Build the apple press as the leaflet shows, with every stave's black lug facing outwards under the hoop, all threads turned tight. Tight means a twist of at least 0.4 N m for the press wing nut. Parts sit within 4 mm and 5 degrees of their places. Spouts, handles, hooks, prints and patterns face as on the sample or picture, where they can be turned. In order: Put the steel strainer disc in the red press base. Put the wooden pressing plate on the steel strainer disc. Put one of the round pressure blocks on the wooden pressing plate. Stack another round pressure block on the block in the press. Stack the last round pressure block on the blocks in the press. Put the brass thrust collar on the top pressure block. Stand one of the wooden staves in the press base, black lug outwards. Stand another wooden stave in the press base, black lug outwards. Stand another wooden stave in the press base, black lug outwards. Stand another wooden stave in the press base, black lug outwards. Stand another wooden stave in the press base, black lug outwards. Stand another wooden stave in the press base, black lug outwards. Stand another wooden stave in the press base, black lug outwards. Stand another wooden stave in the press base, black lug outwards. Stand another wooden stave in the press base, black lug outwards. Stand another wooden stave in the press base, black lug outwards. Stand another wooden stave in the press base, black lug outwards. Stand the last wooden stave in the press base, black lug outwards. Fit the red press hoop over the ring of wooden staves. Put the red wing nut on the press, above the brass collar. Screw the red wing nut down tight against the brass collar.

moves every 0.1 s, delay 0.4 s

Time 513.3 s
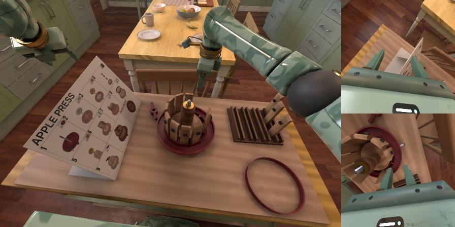C552 R534590363494600504537499593029e575544298 L408566363482582554595500531072e373534278 E507552

R547498505504518505500
R547499502504517504500
R550499501505518504500
R549500499505517504500
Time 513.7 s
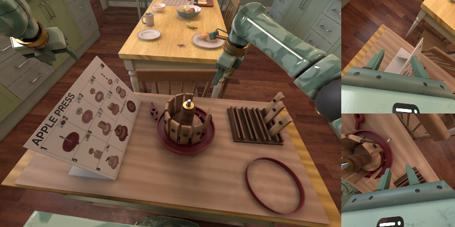C552 R550588366487599509557499582039e585545295 L408566363482582554595500531072e372534278 E507552

R549502497505517504500
R547503496505517503500
R547503494506517503500
R545504493506517503500
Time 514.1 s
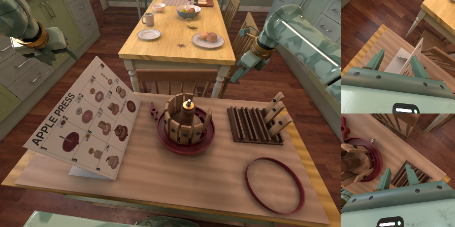C552 R570588367485597519577499564039e599547288 L408565363482582554595500531072e372534278 E507552

R543505492506518502500
R540506491506518502500
R538507491506517502500e519501475
R537509491506517501500
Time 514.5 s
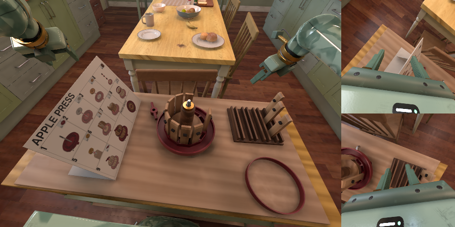C552 R593589365487594532592500539039e614550276 L408566363482582554595500531072e372534278 E507552

R536512491506516500500
R530515492505514500500
R523516495504510500500
R513512498502505500500
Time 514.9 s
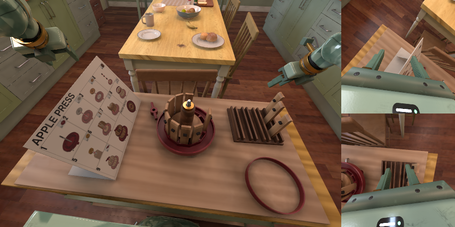C552 R608592362493590542598500517039e621551268 L408566363482582554595500531072e372534278 E507552

R505507500501502500500
hold
hold
hold
